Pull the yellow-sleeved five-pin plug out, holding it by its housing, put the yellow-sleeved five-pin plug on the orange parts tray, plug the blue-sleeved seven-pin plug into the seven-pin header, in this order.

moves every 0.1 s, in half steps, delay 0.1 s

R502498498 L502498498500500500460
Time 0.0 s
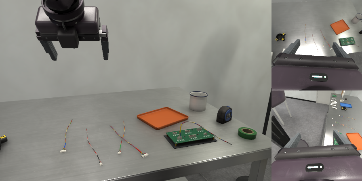C517 R608531385418540459450485585110e716496352 L464516373494569572600501507110e489453250

L512506502500500500460
L527518509498498500460
R502500498 L544532517496496499500
L563546522494496499460
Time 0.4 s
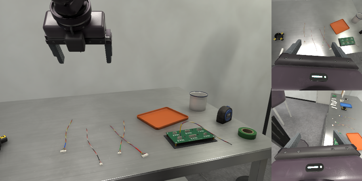C517 R608531385418540459450485585110e716496352 L468519374494570571600501508095e489453251

L572554525492494499460
L576554529494494499472
L576554529494494499500
L576556527492494499500
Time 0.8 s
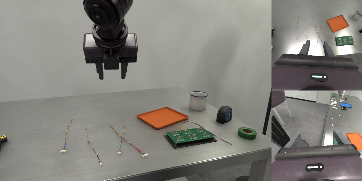C517 R608531385418540459450485585110e716496352 L484532381492574567599500512045e481458261

L565546522494494499500
L544530515496496499500
L529522508498496498500e474606537
L525522505498496500500e483644540
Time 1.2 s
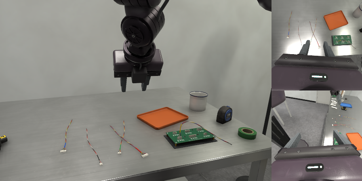C517 R608531385418540459450485585110e716496352 L496541386490577563599500516045e472474274

L527522507496498500500e494642549
L544530515496498499500e509624569
L565546524494496499500e518608593
L576554531492496499500e523578604
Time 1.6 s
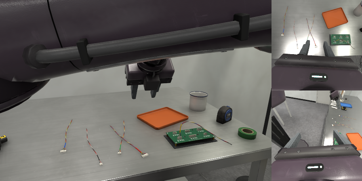C517 R608531385418541459450485585110e716496352 L504548389489579561598499519045e470501284

L580554530494496501500e527548601
L578554527494494499500e530530595
L576554527492494499500e532516595
L572550525494494499500e535506588
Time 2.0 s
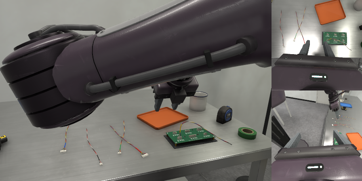C517 R608531385418540459450485585110e716496352 L522560396488582556597500522045e476514306

L563546522494494499500e532502577
L548538516496496499500e529496559
L535524510496498499500e519492542
L521512503e511492525
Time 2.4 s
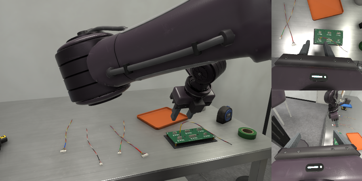C517 R608531385418540459450485585110e716496352 L534570401486584552597500526045e483514322

L506504499
hold
hold
hold
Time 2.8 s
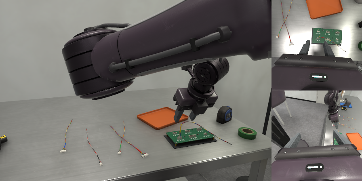C517 R608531385418540459450485585110e716496352 L536571402486585551597500526045e484513325

hold
hold
L500498496
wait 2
L502502498502498500481
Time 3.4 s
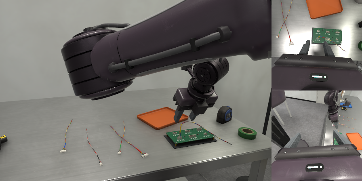C517 R608531385418540459450485585110e716496352 L536571401486585551597500526045e484513325

L504524501508498503500
L507548505515500504500
L505560509517498504500
L502558514517498504500
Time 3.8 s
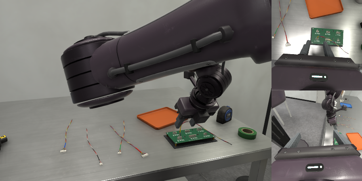C517 R608531385418540459450485585110e716496352 L537578403484581557596500527036e484516323

L494546519513500504500
L491532525506500501500
L490524530
L492518529
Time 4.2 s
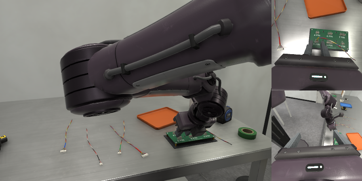C517 R608531385418540459450485585110e716496352 L536588408482577562596500528026e484518321

L494508517
hold
hold
hold
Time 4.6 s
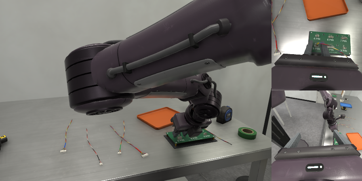C517 R608531385418540459450485585110e716496352 L535590411482576562596500528026e484518322

L500500498
L500502500500500500474
hold
hold
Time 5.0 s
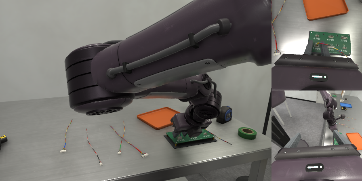C517 R608531385418540459450485585110e716496352 L535590411482576562596500528026e484518322

hold
hold
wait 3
L501496496
L501494496
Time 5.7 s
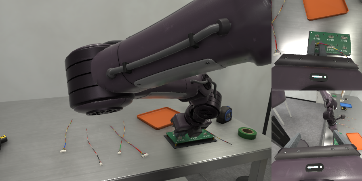C517 R608531385418540459450485585110e716496352 L535590411482576562596500528012e484518322

L502490498
L502488498
L501484496
L501480496
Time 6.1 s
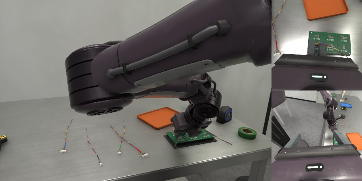C517 R608531385418540459450485585110e716496352 L535590411482577561596500528012e484519322

L500480496
L498486498
hold
hold
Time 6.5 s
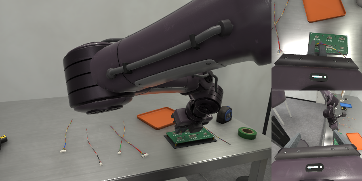C517 R608531385418540459450485585110e716496352 L535586411482576562596500528012e484518322

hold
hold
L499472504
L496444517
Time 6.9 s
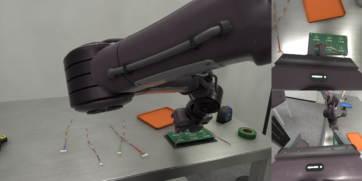C517 R608531385418540459450485585110e716496352 L535586411482577562596500528012e484518322

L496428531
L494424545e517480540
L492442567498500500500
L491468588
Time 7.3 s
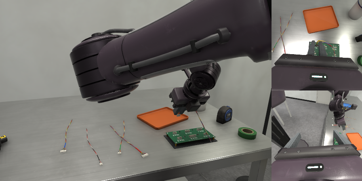C517 R608531385418540459450485585110e716496352 L534570420482576562596500528012e486515327

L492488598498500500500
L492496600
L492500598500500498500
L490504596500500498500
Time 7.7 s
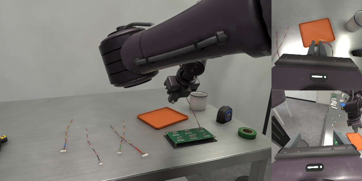C517 R608531385418540459450485585110e716496352 L533568442482578560596500528012e495512339

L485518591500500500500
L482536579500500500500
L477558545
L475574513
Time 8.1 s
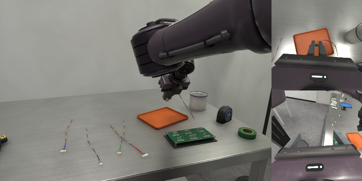C517 R608531385418540459450485585110e716496352 L530574462483579559596500528012e508510350

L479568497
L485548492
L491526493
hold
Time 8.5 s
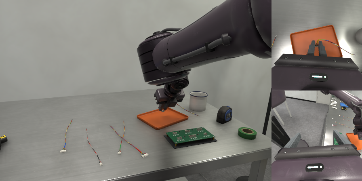C517 R608531385418540459450485585110e716496352 L526588462483579559596500528012e512515350

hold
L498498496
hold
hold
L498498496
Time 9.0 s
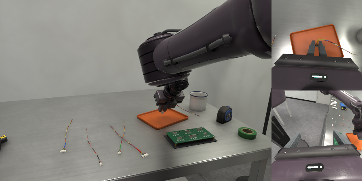C517 R608531385418540459450485585110e716496352 L526588462483579559596500528012e512515350

hold
L498498496
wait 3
L500510496
L500522496
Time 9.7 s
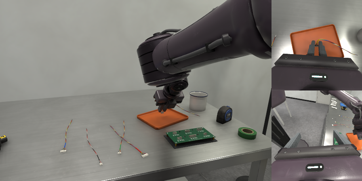C517 R608531385418540459450485585110e716496352 L526588462483579559596500528012e511515350

L500526496
L500522496500500500540
L500512496500500500540
L500502496500500500540
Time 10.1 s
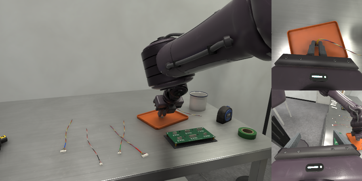C517 R608531385418540459450485585110e716496352 L526594462483579559596500528012e513517350

L500496496500500500540
L500496496500500500540
L498498498500500500540
L498498498500500500537
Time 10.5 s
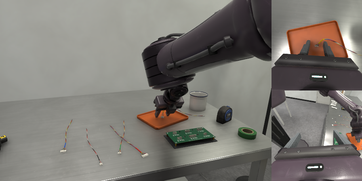C517 R608531385418540459450485585110e716496352 L526594462483579559596500528050e514517350

hold
hold
hold
hold
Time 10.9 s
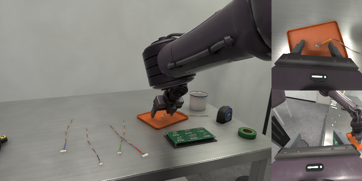C517 R608531385418540459450485585110e716496352 L526594462483579559596500528080e514517350

hold
hold
hold
hold
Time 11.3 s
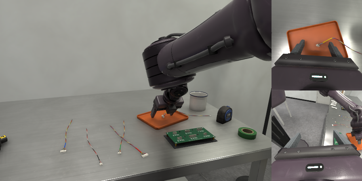C517 R608531385418540459450485585110e716496352 L526594462483579559596500528080e514517350

hold
hold
hold
hold
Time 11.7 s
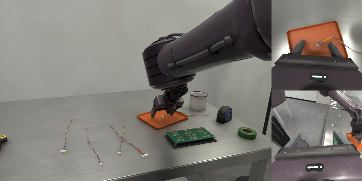C517 R608531385418540459450485585110e716496352 L526594462483579559596500528080e514517350

hold
hold
L500498496
hold
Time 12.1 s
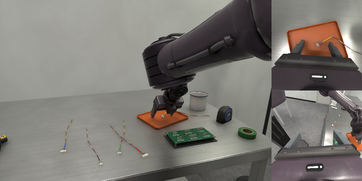C517 R608531385418540459450485585110e716496352 L526594462483579559596500528080e514517350

hold
hold
hold
hold
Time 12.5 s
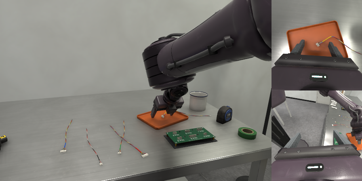C517 R608531385418540459450485585110e716496352 L526594462483579559596500528080e514517350

hold
hold
hold
hold
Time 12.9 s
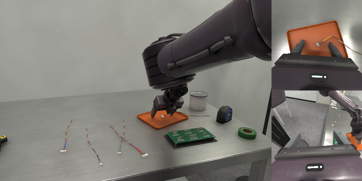C517 R608531385418540459450485585110e716496352 L526594462483579559596500528080e514517350

hold
hold
hold
hold
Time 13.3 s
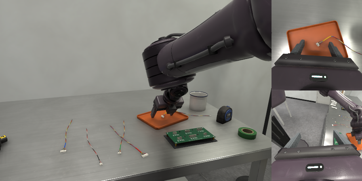C517 R608531385418540459450485585110e716496352 L526594462483579559596500528080e514517350

hold
hold
hold
hold
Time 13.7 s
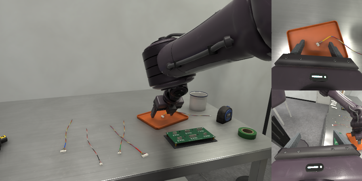C517 R608531385418540459450485585110e716496352 L526594462483579559596500528080e514517350

hold
hold
hold
hold
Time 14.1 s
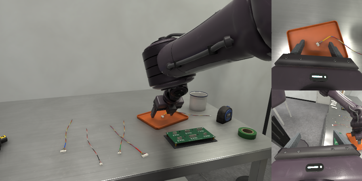C517 R608531385418540459450485585110e716496352 L526594462483579559596500528080e514517350

hold
hold
hold
hold
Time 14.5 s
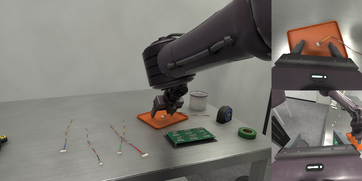C517 R608531385418540459450485585110e716496352 L526594462483579559596500528080e514517350

hold
hold
hold
hold
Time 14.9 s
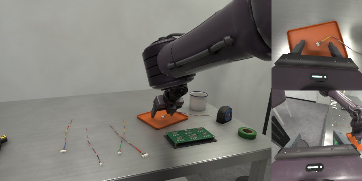C517 R608531385418540459450485585110e716496352 L526594462483579559596500528080e514517350

hold
hold
hold
hold
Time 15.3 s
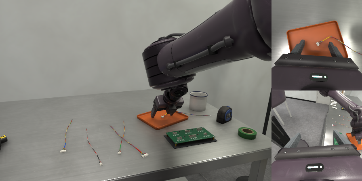C517 R608531385418540459450485585110e716496352 L526594462483579559596500528080e514517350

hold
hold
hold
hold
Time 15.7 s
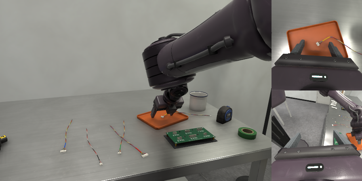C517 R608531385418540459450485585110e716496352 L526594462483579559596500528080e514517350

hold
hold
hold
L505482473
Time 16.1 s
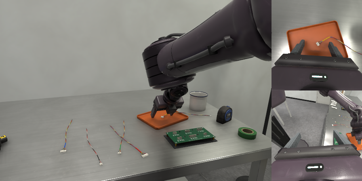C517 R608531385418540459450485585110e716496352 L526594462483579559596500528080e514517350

L509464446500500500460
L495454426
L476452418
L444464426500502500500
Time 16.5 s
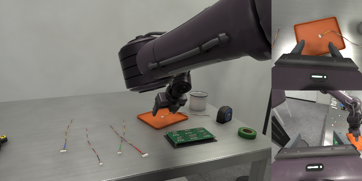C517 R608531385418540459450485585110e716496352 L526586450483579559596500528080e502516344

L418478440
L407484447498502498500
L405484447500504498500
L405486447500504500500
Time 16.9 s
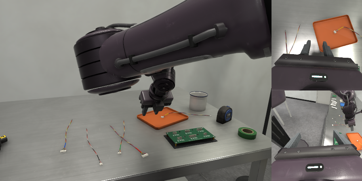C517 R608531385418540459450485585110e716496352 L508581437484579559597500526040e487513330

L405488447
L407492447500502500500
L407496447500504500500
L405498447500504500500
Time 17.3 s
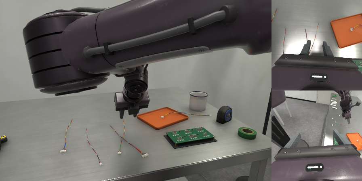C517 R608531385418540459450485585110e716496352 L487579425485579560597500524040e477508314

L407502447500504500500
L407506447
L407508449500502500500
L407512449500504500500
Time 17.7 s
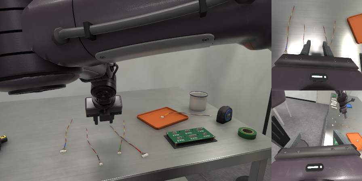C517 R608531385418540459450485585110e716496352 L465580414487579560598500522040e472504301

L409514449
L413514450502502500500
L422512455502502500500
L437510463500502500500
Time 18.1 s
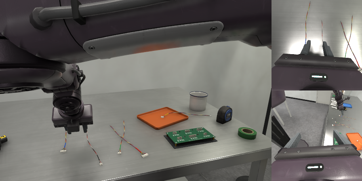C517 R608531385418540459450485585110e716496352 L445584404488579561598500519040e470501293

L459506475
L480502486
L495498495
hold
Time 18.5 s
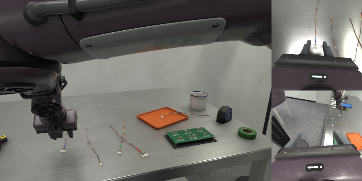C517 R607531385418540459450485585110e716496352 L437585399489579561598500518040e470501292

hold
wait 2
L506498499
hold
L504498500
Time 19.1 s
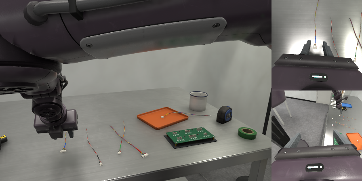C517 R607531385418540459450485585110e716496352 L438585399489579561598500519040e470501292

hold
hold
L499516494500502500491
L497536492
L497540492
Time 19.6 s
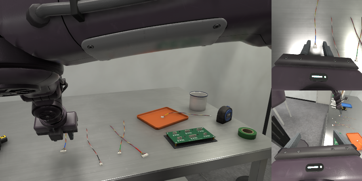C517 R608531385418540459450485585110e716496352 L437588399489579560598500518040e470501292

L497534494
L499526494
L502518498
L502510498
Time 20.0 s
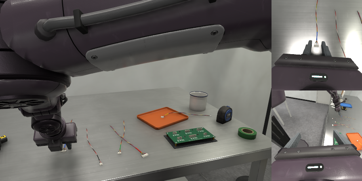C517 R607531385418540459450485585110e716496352 L436595398490579561598499518031e471504294

hold
hold
L502498498500502502469
hold
L502498498500500500500
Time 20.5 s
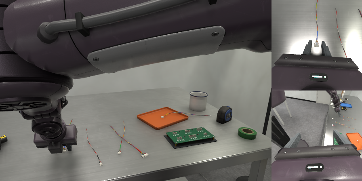C517 R608531385418540459450485585110e716496352 L436596398489579561599500517031e471505295

hold
hold
hold
hold
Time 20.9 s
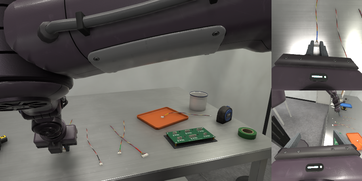C517 R608531385418540459450485585110e716496352 L436596398489579561599500517018e471505295

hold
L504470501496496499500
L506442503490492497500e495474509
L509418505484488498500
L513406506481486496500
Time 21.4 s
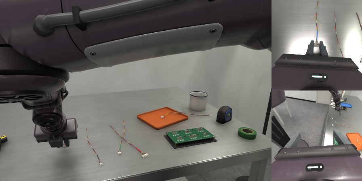C517 R607531385418540459450485585110e716496352 L437591399489581557598500520018e470502294

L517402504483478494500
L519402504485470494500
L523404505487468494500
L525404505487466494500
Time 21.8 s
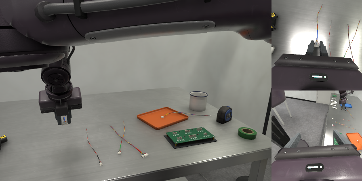C517 R608531385418540459450485585110e716496352 L440570400483588545593499536018e470497297

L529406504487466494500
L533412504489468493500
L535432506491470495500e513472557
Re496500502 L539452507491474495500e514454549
